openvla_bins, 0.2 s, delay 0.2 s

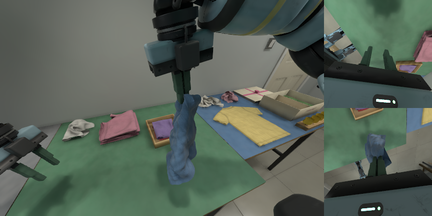R 49 -26 253, 21 78 59, 94 -33 11, 2. L -333 176 313, 34 79 51, 8 -56 82, 33. Base. Head -17 34. Camera 502, 0 -83 -56

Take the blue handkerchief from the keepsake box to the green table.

128 128 128 128 128 128 11 128 128 128 128 128 128 76 138 150 128 128 128
